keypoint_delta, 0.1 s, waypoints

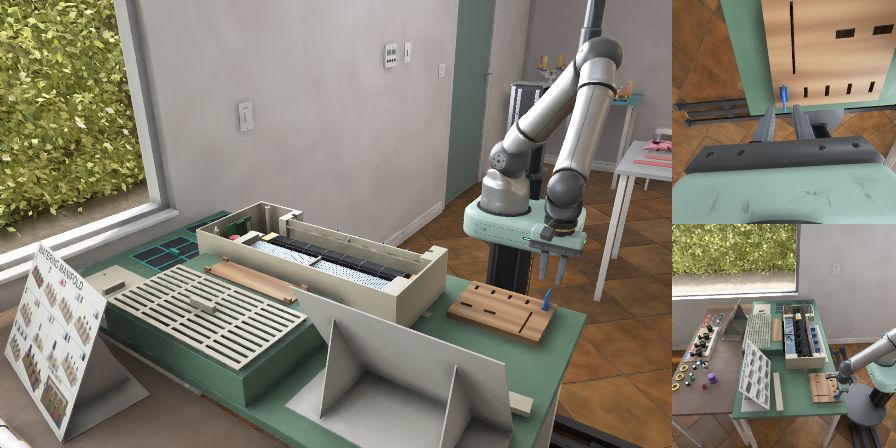R 500 591 1022, 0 100 0, -81 0 58, 26. Base. Camera 688, -1 40 92, 100 2 0

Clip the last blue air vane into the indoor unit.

R500511500500500500500500500 B500500500
